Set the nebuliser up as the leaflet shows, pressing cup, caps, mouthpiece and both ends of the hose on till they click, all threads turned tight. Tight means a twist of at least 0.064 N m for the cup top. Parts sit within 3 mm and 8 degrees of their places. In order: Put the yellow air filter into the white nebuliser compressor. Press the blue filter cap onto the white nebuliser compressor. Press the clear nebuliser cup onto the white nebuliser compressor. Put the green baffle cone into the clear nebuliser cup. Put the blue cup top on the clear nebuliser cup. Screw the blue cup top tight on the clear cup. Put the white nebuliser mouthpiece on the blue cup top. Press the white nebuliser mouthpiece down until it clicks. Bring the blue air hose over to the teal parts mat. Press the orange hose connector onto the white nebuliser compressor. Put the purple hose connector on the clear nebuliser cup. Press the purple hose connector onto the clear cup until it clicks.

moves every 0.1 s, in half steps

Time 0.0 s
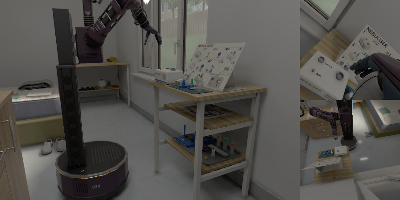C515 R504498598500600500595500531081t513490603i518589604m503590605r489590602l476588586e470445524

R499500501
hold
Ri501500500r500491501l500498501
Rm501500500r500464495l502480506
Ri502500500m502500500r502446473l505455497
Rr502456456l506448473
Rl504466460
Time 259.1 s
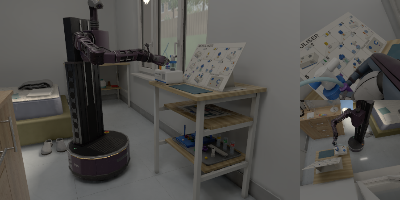C515 R528527595562530572575505433002t512528604i513550605m506537553r491536547l482535542e424516548

R498514504
R500514503
R500516503
R500520503
R500514503
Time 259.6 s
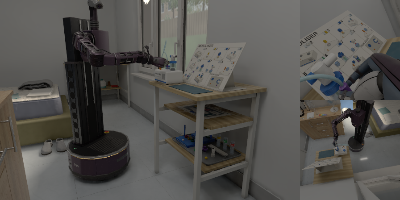C515 R528530595562529572575505434002t514528604i513549605m506537553r491536547l482535542e424519549

hold
hold
hold
hold
hold
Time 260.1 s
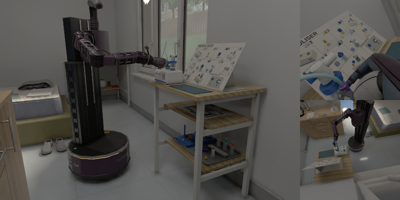C515 R528530595563529572575505434002t515528604i513549605m506537553r491536547l482535542e424519549

hold
hold
hold
R500510503493500498500
R501512504487500498500
R501516504489502500500
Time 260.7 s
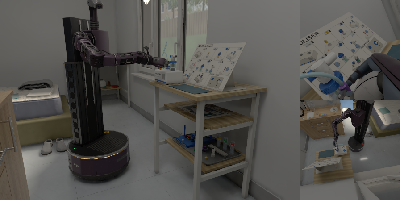C515 R528531595563532571575500434002t515528604i513549605m506537553r491536547l482535542e423520549

R501518504
R500518503499500501500
R499520501t498526488
R500520503
hold
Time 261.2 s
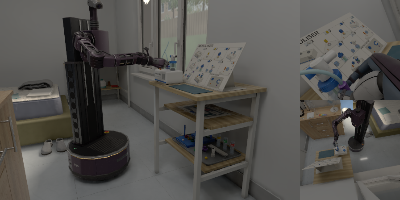C515 R528532595563532570575499433002t516529604i513550605m506537553r491536547l482535542e423521550

hold
hold
Rt496525488
R500512503
R500500503
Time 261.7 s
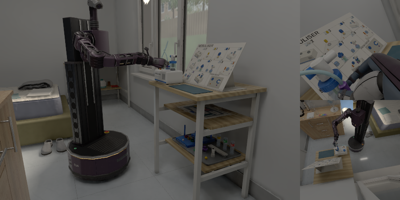C515 R528532595563532570575499433002t516529604i513550605m506537553r491536547l482535542e423521550

R500494503
R499494501
R500494500
R500496500
hold
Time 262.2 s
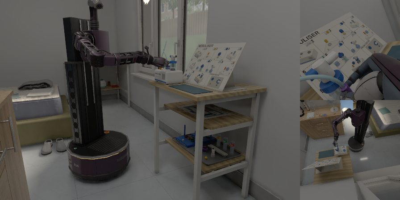C515 R528530596563533570575500433002t512528604i513549605m506537553r491536547l482535542e424519549

hold
hold
hold
hold
hold
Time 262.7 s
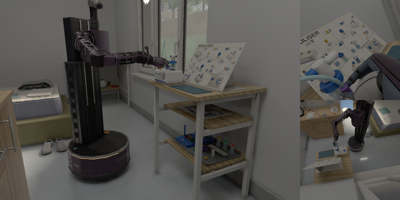C515 R528530596563533570575500433002t512528604i513549605m506537553r491536547l482535542e424519549

hold
Rt502526488
hold
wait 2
R503502500500500506500e507480496
R504504502500500511500
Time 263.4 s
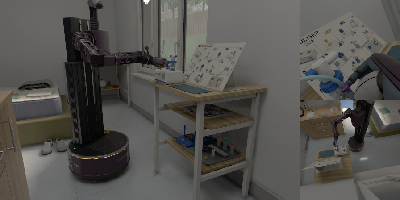C515 R528531596562533571575501434002t512528604i513549605m506537553r491536547l482535542e424518549

R503508500
R503514500500502506500
R501520501
R501522501
R501526501
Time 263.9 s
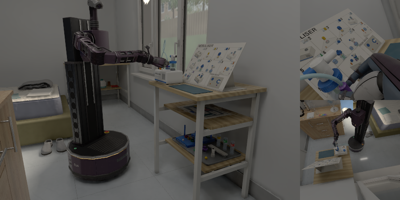C515 R528531596562536570574504433002t515528604i513549605m506537553r491536547l482535542e425516549

R501528501
R501528501t501526488
hold
R500524503
R501522504
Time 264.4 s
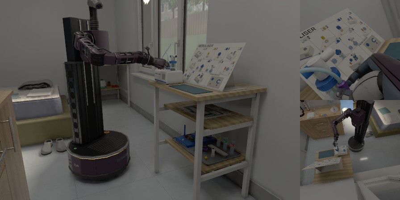C515 R528533595562535570574503433002t520529604i514549605m506537553r491536547l482535542e425518549

hold
hold
hold
R500506503
R500492503
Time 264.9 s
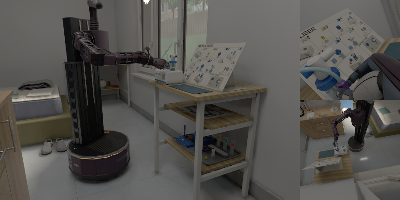C515 R528533595562536570574503433002t520529604i514549605m506537553r491536547l482535542e425517549

R500490503
R500492503
hold
hold
hold
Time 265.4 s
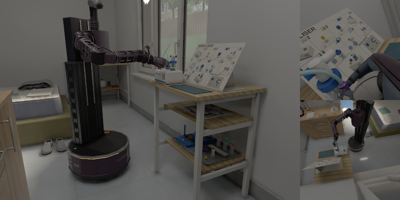C515 R528532595561536570574505433002t517529604i513550605m506537553r491536547l482535542e425516549

R500496503t500513496i503486495
Rt501500500i500499500
Rt500498500i500502500
Rt500497500i499504500
Rt498494499i499507499m500500502r500500501l500500501
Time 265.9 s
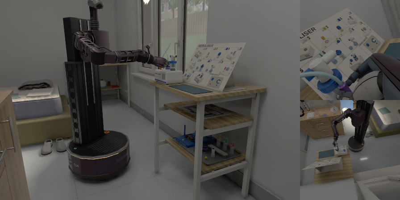C515 R528531595561536570574504433006t517526604i513552606m506537553r491536547l482535542e425516549

R499498501t497493500m500498503r500500503l501498504
Rt497496500m500499506r500499504l500499503
Rt497499500r501497504l501498505
R501496504488498508500t498501500m500500505r500498504
R501486507471498522500m500501504r500499504l501499503e527418494
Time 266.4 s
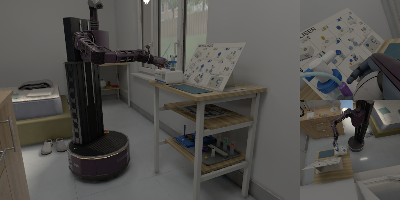C515 R528531595560539569574504433014t513521604i512558605m506536559r492534552l482533548e426514548

R501478507457498536500m500500502
R501476507451498541500m499500502l500500501
R503476509449498542500r500500501l500500501
R503478509448500541500
R501482507459500533500m500501500
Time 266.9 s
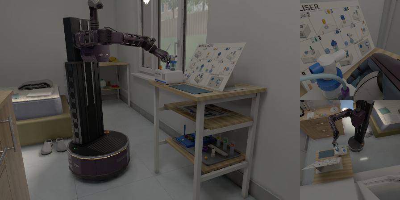C515 R528527596543576549574501433013t513521604i512558605m505536562r492534555l482533550e437487554

R500490506478500518500
hold
R499498501
hold
Rt499503500i500496500
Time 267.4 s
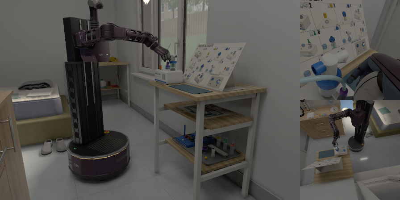C515 R528526596533587537574500433014t513521604i512558605m505537562r492534555l482533550e440483557

R503498503
R507496502t500503500
Rt500503500i500496500
R503500503t500503500i500496500
Ri500496500
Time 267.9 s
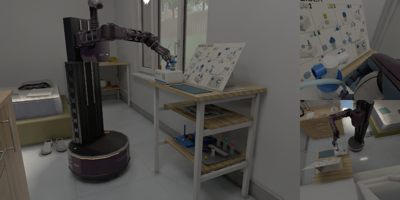C515 R529526596534587537574500433006t512526604i513552605m505537562r492534555l482533550e440483558

Rt500503500i500496500
Rt500503500i500496500
Rt500503500i500496500
Rt500498500i501495500
R499500501i501495500
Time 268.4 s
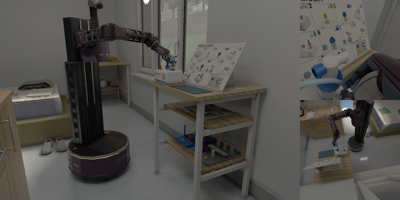C515 R529526596534586537574500433001t513528604i514547605m505537562r492534555l482533550e440483558

R494504503i501495500
R493508504i500495499
R493512504i500495499
R496514504t500504499
R499518501t500509498i501493497m500500498r500500498l500501498
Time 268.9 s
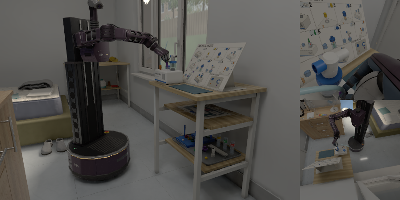C515 R528527596534586537574500433002t513525604i514542605m505537562r492534555l482533550e440484557

R500520503m500500497l501500498e501504501
R500524503t500509498r500500497e501504501
R500528503i501494498m500500497l500500498
Rr500500498
Rm500500498r500501498
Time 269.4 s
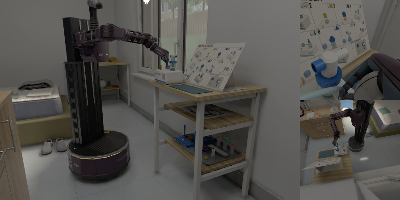C515 R528527596535586538574499433001t513525604i514541605m505537558r492534552l482533547e440484557

hold
Rm500500499l501501499
hold
hold
R500512503
R500496503
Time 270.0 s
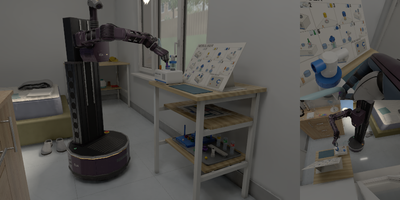C515 R528527596535586538574499433001t513526604i514541605m505537557r492535551l482534546e440484557

R501492501
R500492503r500500499
Rt501509498
Ri501493497
hold
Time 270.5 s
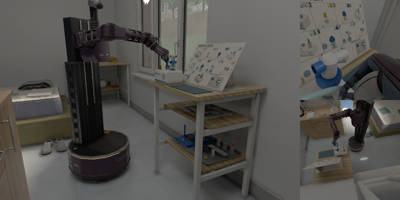C515 R528526596534587537574500433000t513527604i514542605m505537557r492535550l482534546e440483557

Rt501510498i502491497
Rt501510497i502490496m500500499r500501499l500500499
Rt501511496i502488495m500500498
Rt501510497i501490496
Rt501511497r500500499
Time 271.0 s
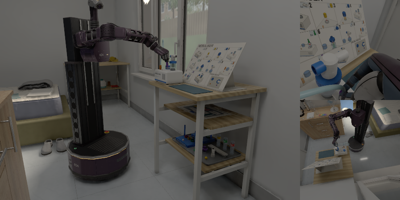C515 R528526596534586537574500433000t512527605i514542605m505537555r492535549l482534545e440483557

Rt501512496i502488495l500501499
Rt501514496i502487495m500501499r500500499
Rr500501498l500501499
Rm500501498l500500499
Rt501515495i501487494
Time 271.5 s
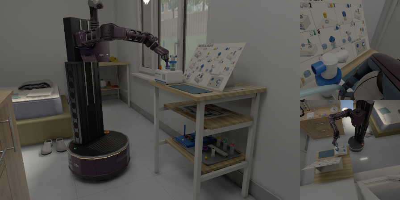C515 R528526596534587537574500433000t513527605i516541605m505538553r492536547l482535543e440483557

Ri501486494
hold
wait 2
R499498501
R500500500
R501502499
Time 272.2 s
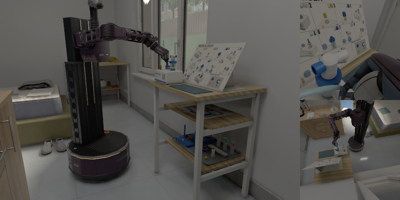C515 R528526596534586537574500433000t512527605i514541605m505538553r492536547l482535543e440483557

hold
R500502500t501516495
Rt501511497i502491496
Rm500499502r500500501l500500501
Rr500499502
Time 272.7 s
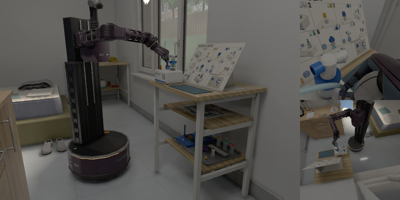C515 R528526595534586537574500433000t513528605i515542605m505538553r492536547l482535543e440483557

Ri501490496m500499503l501499502
Rt500509498m500500501
Rt500510497l501500500
hold
R500502503
R500506503
R501512501m500500501l500500501
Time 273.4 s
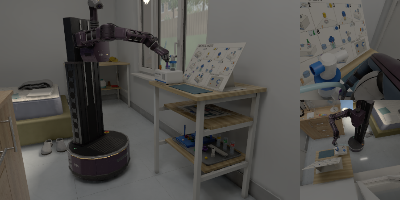C515 R528526595534586537574500433000t513528605i515542605m505537555r492535549l482535544e440483557

R501516501r500500501
R501520501
R501524501
R501528501
R503530503
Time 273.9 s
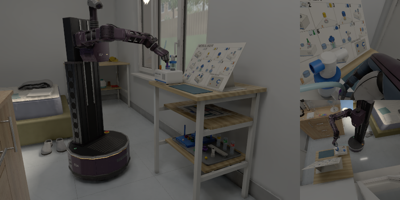C515 R528527595535586538574499433000t513527605i515542605m505537556r492535550l482534545e440484557

R504534502
R504536502
hold
hold
hold
R501512501
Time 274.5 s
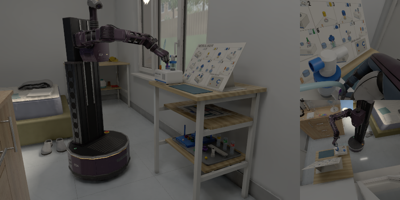C515 R528528595535586538574499433000t513527605i516542605m505537556r492535550l482534545e440485557

R500496503e497486500
R501492501
R500490503
hold
hold
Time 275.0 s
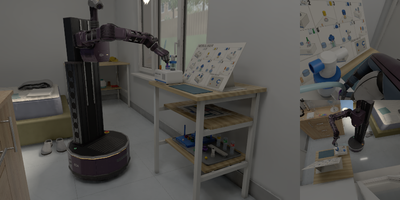C515 R529528595533587537574500433000t513528605i515542605m505537556r492535550l482534545e440483557

Rt501512497i501489495m500500499r499500499l500500499
Rt501513497i501487495
R499494501t501510497i501489496m500500498r500501498
Rt500507498i500491497m500500499
Rr500500501
Rm500500501
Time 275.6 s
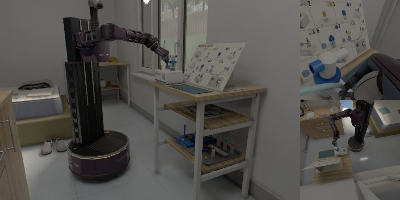C515 R529527595534587537574500433000t512527605i514542605m505537554r492535549l482534544e440483557

Rl500500501
hold
Rm500500501
Rt501506498i501496498m500500502
R497498503t500497499i499508501m500499504r500500502l500500501
R497500503t501488500i499520501m500499506l501498503
Rt501487499i499524500m500500505r500498504
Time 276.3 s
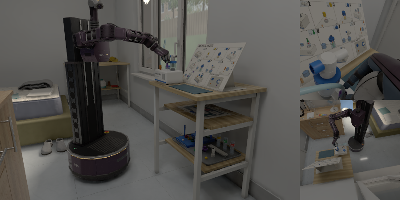C515 R528527595534586537574500433010t512521605i513552607m505536560r492535552l482533547e440483557

R499500501t501488500r500499504l501499503
Rt500494500i499510499r500499503
R497492500
R493482498l500500501
R488468490
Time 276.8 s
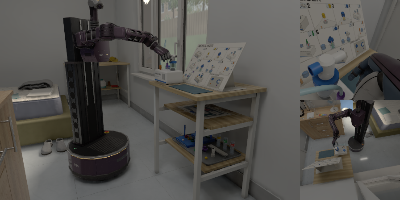C515 R528525594534586537574500433027t513512605i512566606m505537562r492534555l482533550e439482556

R481460482
R468456467
R453458451e447474459
R441464438e435478452
R437468433e425484450
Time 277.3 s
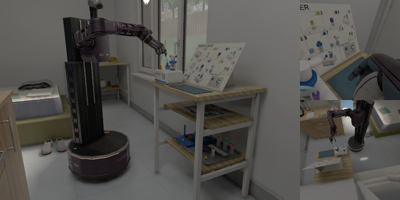C515 R517515582534586537574500433027t513512605i512566606m505537562r492534555l482533550e428477548

R441472438e428490456
R450478448e437492466
R467486468
hold
R497498500
